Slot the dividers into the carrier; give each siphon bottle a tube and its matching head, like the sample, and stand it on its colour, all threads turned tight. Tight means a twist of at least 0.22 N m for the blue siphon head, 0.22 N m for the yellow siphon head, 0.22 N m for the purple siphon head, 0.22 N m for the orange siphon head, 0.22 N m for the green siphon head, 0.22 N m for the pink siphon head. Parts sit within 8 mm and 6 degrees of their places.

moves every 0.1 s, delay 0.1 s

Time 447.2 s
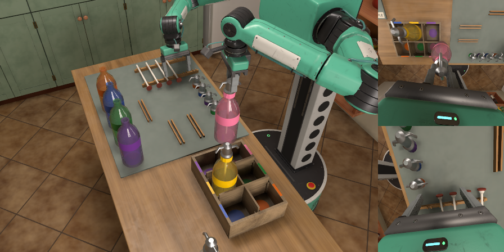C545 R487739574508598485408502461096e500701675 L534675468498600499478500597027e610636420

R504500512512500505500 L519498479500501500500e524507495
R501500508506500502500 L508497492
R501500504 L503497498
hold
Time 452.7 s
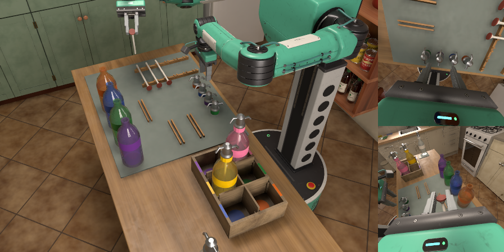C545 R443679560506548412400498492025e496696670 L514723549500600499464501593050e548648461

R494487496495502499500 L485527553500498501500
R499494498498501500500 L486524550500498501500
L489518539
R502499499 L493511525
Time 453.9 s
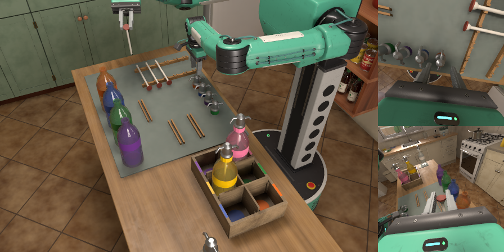C545 R440674558505541409400499494025e495697667 L506737576499600499460500592050e535660490

L502499498
R502498499
hold
hold
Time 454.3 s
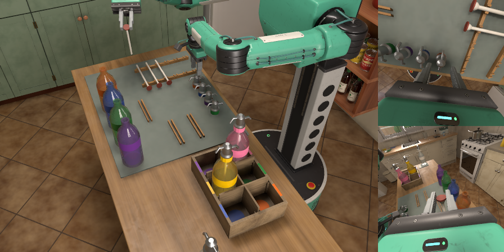C545 R440674558505541409400500494025e495697667 L507737575499600499460500592050e535660490

R497492494496500500500
R490483488492500499500
R480471479486500499500
R472461471481500499500
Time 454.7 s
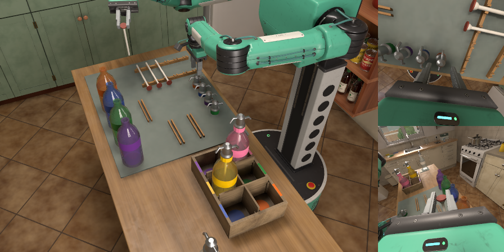C545 R437669555506534406400500494025e494697664 L507737576499600499460500592050e535660490

R468457468479500498500 L501499499
R468458468479501498500
R472471472484501499500
R477486477490501500500
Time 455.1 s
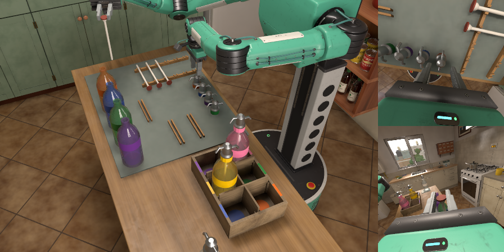C545 R425654544507508401400501494025e488697645 L506737575499600499460500592050e535660490

R483499484495501500500
R489508489
R495511494
R500511498
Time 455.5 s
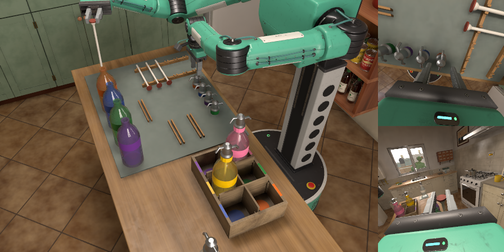C545 R416653536506499400400501494025e486695634 L506737575499600499460500592050e535660490

R502509499
R502505500
hold
hold
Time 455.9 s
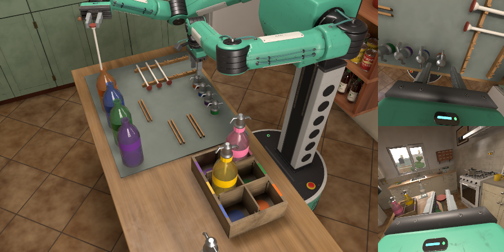C545 R415657536506499400400501494025e487697633 L506737575499600499460500592050e535660490

hold
R503507499 L502501500
R503517499 L502504500
R502533500 L502509500
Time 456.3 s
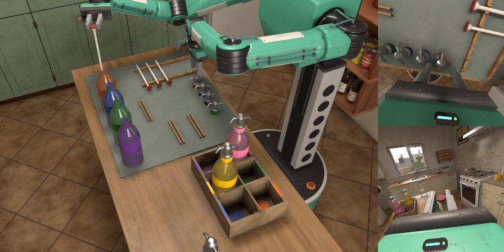C545 R416659535505499400400501494025e487697633 L507737576499600499460500592050e535660490

R502545500 L502513500501501500500
R502553499 L502516500
R502553499e512523492 L502517500
R502553500 L502517500
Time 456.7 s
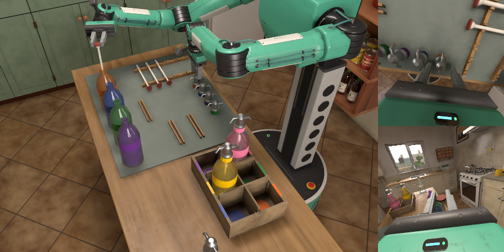C545 R416676535505499400400501495025e491706634 L507742576500600500461500592050e535663490

R503551500 L502516500500500501500
R503540500 L502514499
R502527500 L502511499
R502515499 L501507500
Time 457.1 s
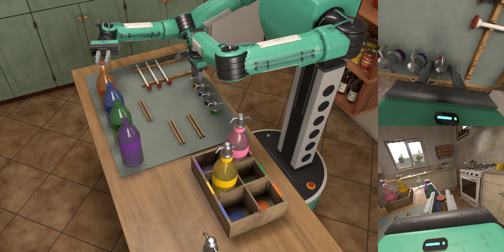C545 R416699536505499400400501495025e496715632 L507750576499600500461500592050e535667491

R502508499 L501504500
hold
R502500500
hold
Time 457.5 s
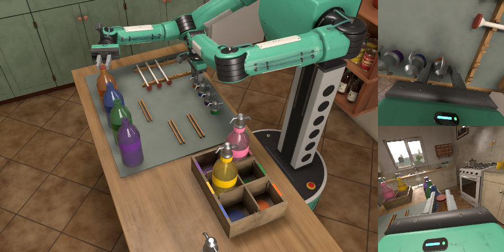C545 R416702535505499400400501495025e497716631 L507752576499600500461500592050e535669491

hold
R502498500500500500540 L502499499500500500460
R502497500500500500540 L501499499500500500460
R502496499500500500540 L501499500500500500460
R502496499500500500540 L501500500
R501497499500500500527
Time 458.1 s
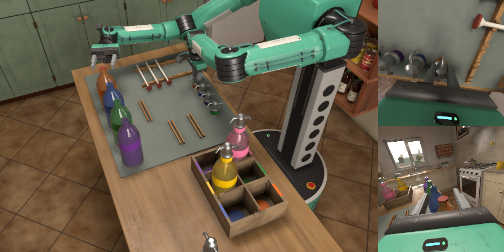C545 R416702535505499400400501495073e496716632 L507752576499600500461500592027e535669491

R501498500 L501499500
R502503500 L501493500
R502510499 L501483500
R502521498 L501469499
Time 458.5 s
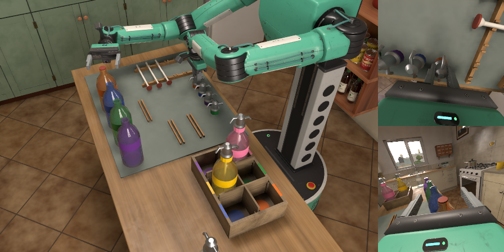C545 R416702535505499400400501495100e496716632 L507751576499600500461500592027e535668491

R503530498 L500458498
R503536498 L495451493499498499500e501472495
R502537498 L489448487497496498500e502470495
R502536497 L481450480496494497500e503472495
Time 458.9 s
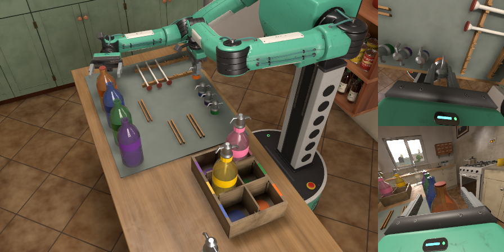C545 R416712535505499400400501495100e498719629 L507738575499600500461500592027e535659489

R502534497 L477455475495493497500
R503526498 L480465478496493498500
R503515499 L488478486497495498500
R502506500 L495489493
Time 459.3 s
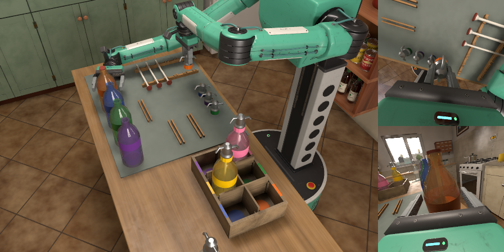C545 R416728534505499400400501495100e500720625 L498718567503600494453507588027e537648487

hold
hold
hold
hold
hold
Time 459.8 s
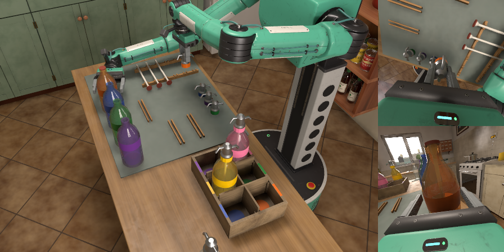C545 R416731534505499400400501495100e500720624 L495714564505600492450509586027e537647487

hold
R502497500
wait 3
R502499499500499500460
R502499499500499500460
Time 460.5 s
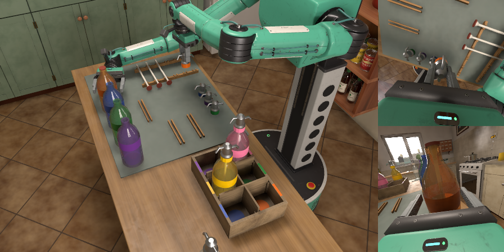C545 R416730534505499400400501495100e500720624 L495714564505600492450509586027e537647487

R502498499500500500460
R503499500500500500460
R503499500500500500490
R503499500500500500490
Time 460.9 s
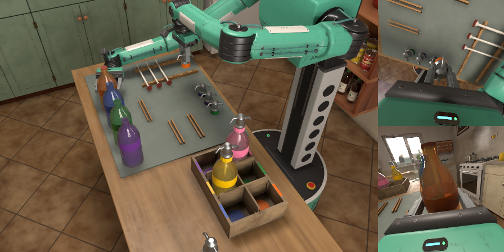C545 R415730534506499400400501494079e499720624 L495714564505600492450509586027e537647487

R504496500501500500490 L501495498
R505489500 L498490496499499500500
R512479504 L494481492498497499500
R523469510 L490470487497495499500
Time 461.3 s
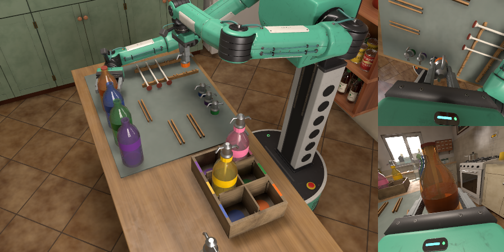C545 R416730534506500400400502494079e500721625 L494713563505600492450510586027e537646487

R538471513499499501500 L487461483497494498500
R551478513499497501500 L485456482496494498500
R560488505499493501500 L483454481496494498500
R564495494499487500500 L483455480496494498500
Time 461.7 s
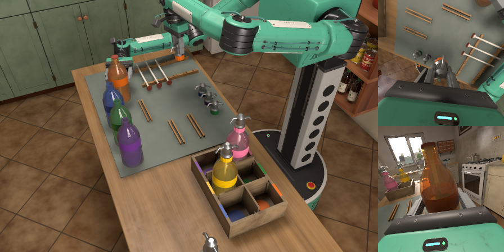C545 R427720538507500400400501493079e508729641 L489700558509599488444514582027e538638488

R568499486499483500500e515514501 L482460478496494498500
R569500482499481500500 L480470477496495498500
R568502482499481501500 L483484481497496498500
R563505484499482501500 L488498487
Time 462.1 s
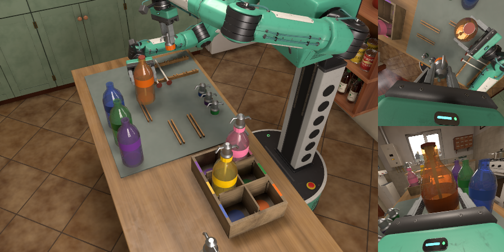C545 R458720535529499404404501471079e515735645 L480682548514598483437522575027e539631492

R550512488499486500500 L493514491
R530520492499492500500 L495528492
R513521496 L496530493
R504516499500499500500 L497522496
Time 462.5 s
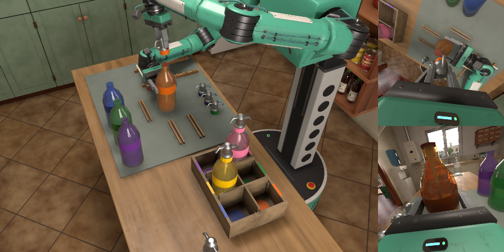C545 R479726530546499411411501454079e520739644 L475687544515597482436524573027e538634493

R502506500 L500511498
hold
hold
R502499499
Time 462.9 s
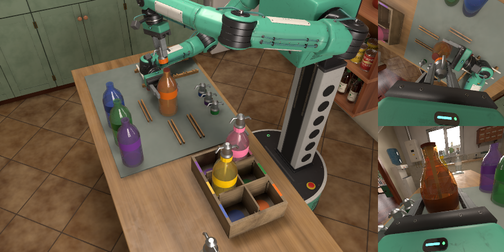C545 R479730530547499412412501453079e521740643 L474693543515597482436523574027e537638492

L501499500
hold
hold
hold
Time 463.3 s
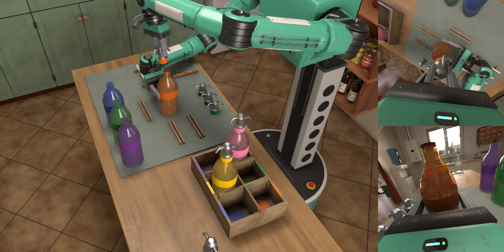C545 R479730530547499412412501453079e521740643 L474693543515597482436523574027e537638492

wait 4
L503498499
hold
hold
hold
L504502494
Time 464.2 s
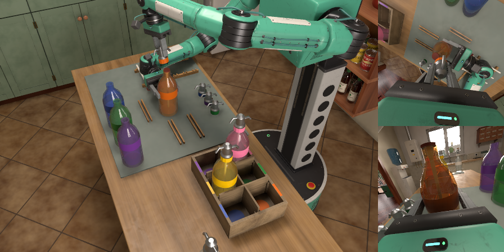C545 R479730530547499412412501453079e521740643 L474693543515597482436523574027e537638492

L507505489
L508509486
L508511487
L506510491
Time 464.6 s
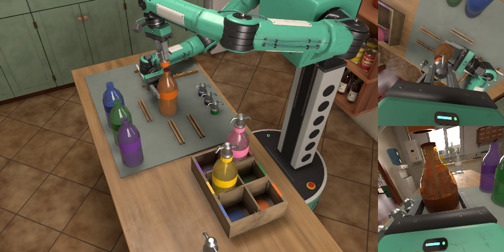C545 R479730529547499412412501453079e521740643 L476696539515597482436523574027e538638488

L504507496
L504504497
L506502496
L506504496501500501500
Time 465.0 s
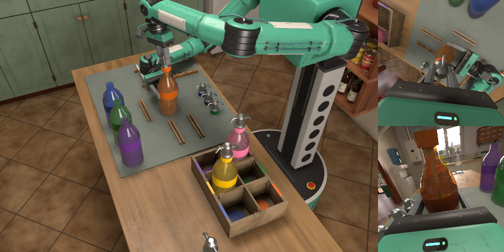C545 R479730529547499412412501453079e521740643 L477699537514597482436523574027e539640485

L504505497503500501500
L504504498506500504500
L504504497509500507500
L505504497511505508500
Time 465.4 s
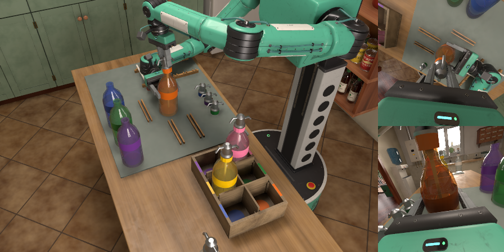C545 R479730529547499412412500453079e521740643 L477700536509599487436516575027e541640479

L505504497511513507500
L504504498506530503500
L503503499501546500500
L502503501499553499500
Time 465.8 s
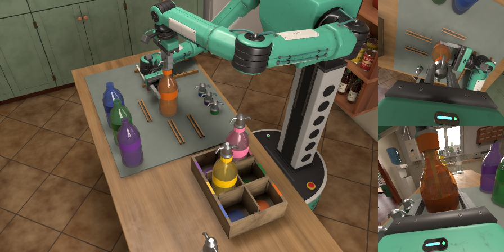C545 R480730529547499412412500453079e521740643 L478700535498600500453499588027e545643469

L502502501500552499500
L503500500501539499500
L503498500501523499500
L503497501501511499500
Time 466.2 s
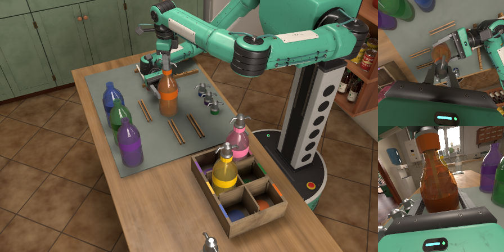C545 R479730529547499412412500453079e521741643 L478700535498600499519501598027e545645469

hold
hold
hold
L503496501
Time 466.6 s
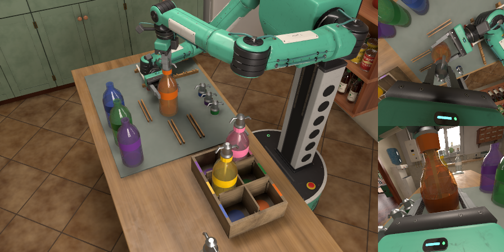C545 R480730529547499412412500453079e521741643 L478700535498600499528501596027e545645469

L503495501
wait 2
L503494500
hold
L503495500501500500540
L503496501501500499540
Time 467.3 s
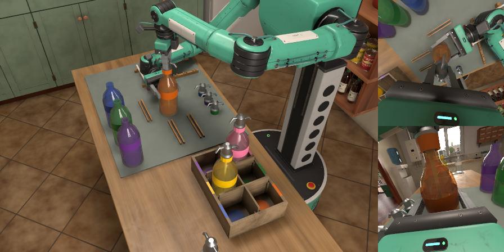C545 R479730529547499412412500453079e521740643 L478700535498600500528501596027e545645468

L502498500500500499540
L501501500500500499535
L502501500
L502501500
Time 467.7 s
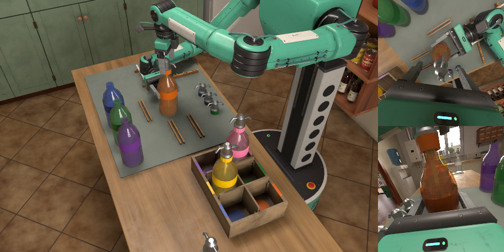C545 R479730530547499412412501453079e521740643 L478700535499600500528500596094e545645469

L504501496500499501500
L515501478500494501500
L525500459500488500500
L519500451501485500500
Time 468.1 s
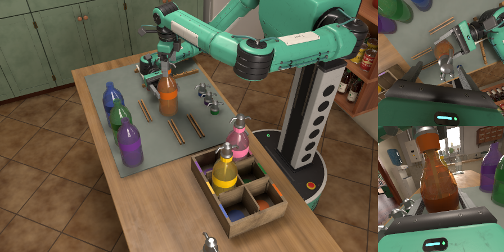C545 R479730530547498412412501453079e521740643 L482701530498600500522501598094e547645465

L503500456501485500500
L484500469500484499500
L472500486499484499500
L470500508499485500500
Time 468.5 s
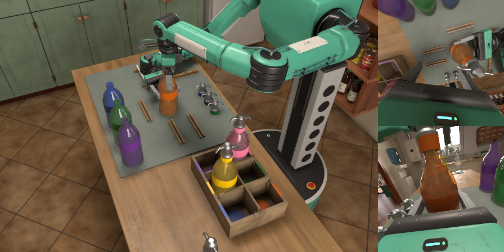C545 R479730529547499412412501453079e521740643 L480701513499600501499499600094e554646454

L477500525499485501500
L495499537500484501500
L514499540500484501500e491493517
L533499532500485501500e501492501
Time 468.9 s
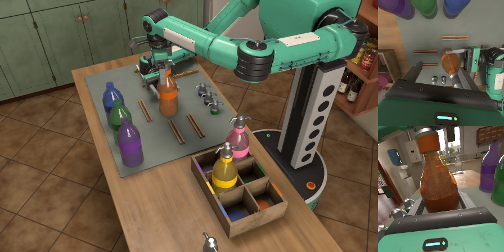C545 R479730530547498412412501453079e521740643 L473701522499600500479500598093e547646464

L545499518500485500500
L546499496501485500500
L539499478501485500500
L522500466501485499500
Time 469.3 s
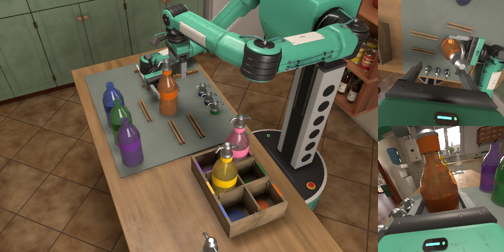C545 R479730530547499412412500453079e521740643 L488701530498600500458500591094e551643460

L504500464500485499500
L483500474500484499500
L470500489500484500500
L468500511500485500500
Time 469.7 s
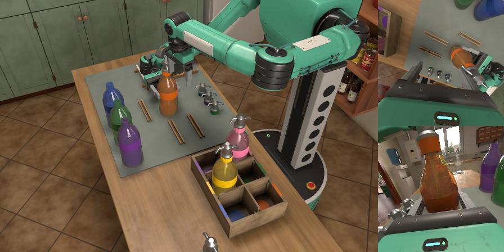C545 R479730529547499412412501453078e521740643 L490702517499600500438499579094e557643451

L475499529500485500500
L493499542500485500500
L511499545500485501500
L530499537500484501500
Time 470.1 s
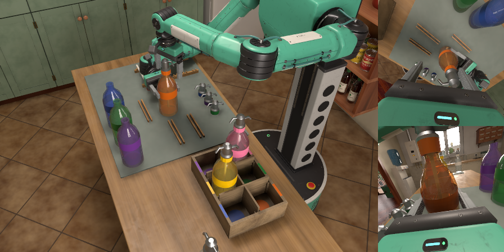C545 R479730530547498412412501453078e521740643 L481702529499600500420499561093e549643462

L542499521500485500500
L543500499500485500500
L536500482501485500500
L519499470501485500500
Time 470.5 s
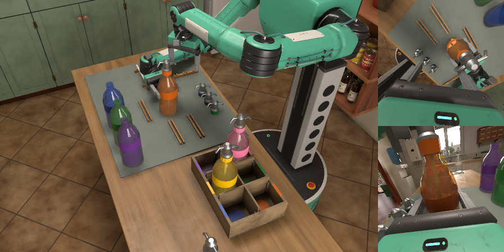C545 R479730530547499412412500453078e521740643 L495702536498600499410499543094e550640461

L499499467500485499500
L479500476500484499500
L467501491500484500500e489500514
L465500513500485500500e479501528
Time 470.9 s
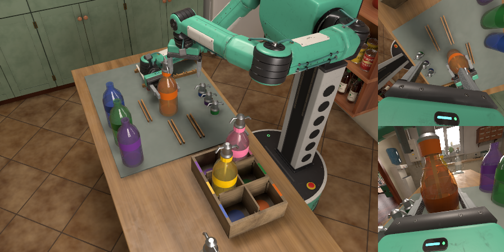C545 R479730529547499412412501453078e521740643 L493702524499600500402499519094e556640454

L470499531500485500500e475500537
L487499544500485501500e477500537
L506498547500485501500
L526499538500485501500
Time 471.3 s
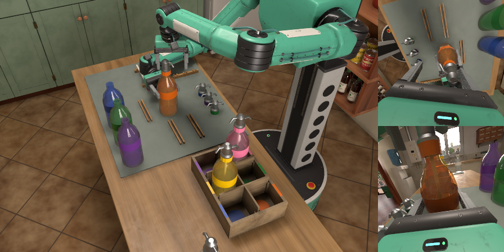C545 R479731530547498412412502453078e521740643 L483703535499600500400499499093e547639467

L533499522500486501500
L511499498500491500500
L483499480
L467501471
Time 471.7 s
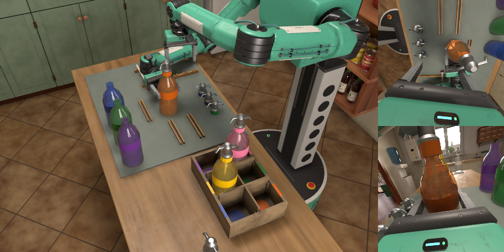C545 R479730530547500412412500453078e521740643 L491702545498600500402498480094e546637470

L466501471500500500500
L480500482
L494499493
hold
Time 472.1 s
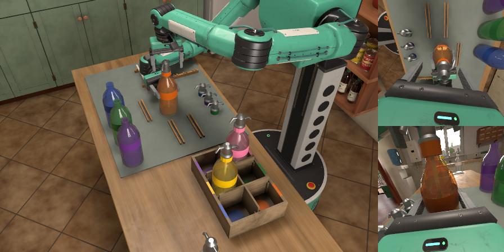C545 R479731529547498412412501453078e521741643 L478703535499600500402499480094e545640470

hold
L500499499500500501460
L498499499500499500460
L498499499500499500460
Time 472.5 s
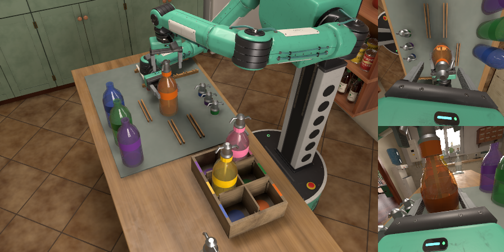C545 R479731529547499412412501453078e521740643 L478703535499600500402499480077e545640469

L499499499500499500460
L500499499500500500460
L501499499500503501471
L502500499500516501500
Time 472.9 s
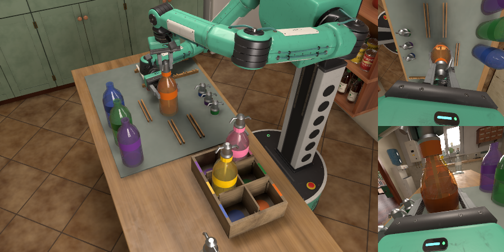C545 R479731530547499412412501453078e521740643 L477703535499600500402499479027e545640470

L501500499500530500500
L501500499500538500500
L502500499500539500500
L502500499500539501500
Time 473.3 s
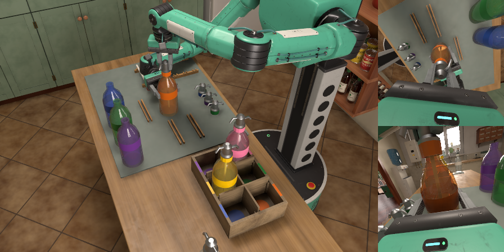C545 R479731530547499412412501453078e521741643 L477703535499600500401499515027e545641470

L502500499500540500500
L502500499499540500500
L502501500499540500500
L502501501500541500500
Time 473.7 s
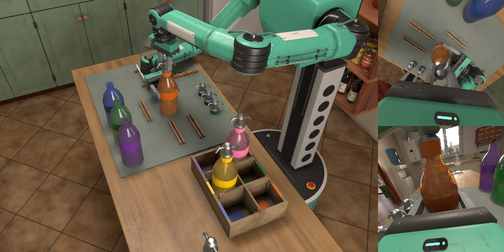C545 R479731529546499411411501454078e521741643 L477703535499600500429499571027e545644469

L502501499500538500500
L503501499500525500500
hold
hold
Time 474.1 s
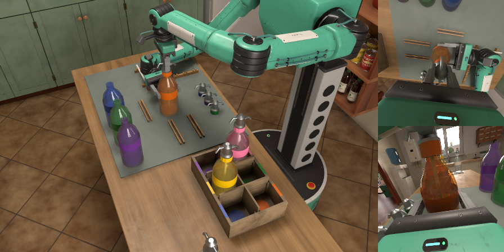C545 R479731529547499411411501453078e521741643 L477703535498600501465499594027e544645469

hold
R500499501500499500519 L502500499
hold
L502499499
R501500501 L502497499
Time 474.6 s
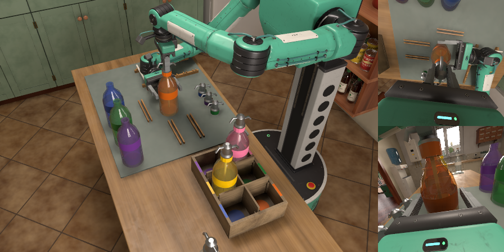C545 R479730530547499412412501453096e521740643 L477703535498600501466499594027e544645469

R500499502 L503490498
R499498505 L503481496
R497496510 L504466491
R495496515 L506454483
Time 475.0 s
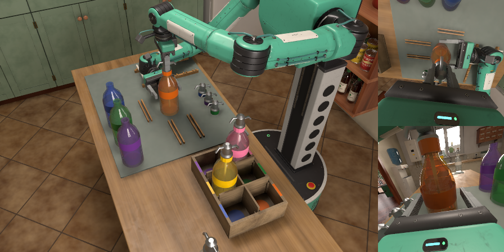C545 R478730531547499412412501453097e521740644 L477700534500600500466500594027e545644469

R494497520504500502500 L510456465
R494498522508500504500 L513466449
R496500519512500506500 L515475438
R500503515514501507500 L515477436
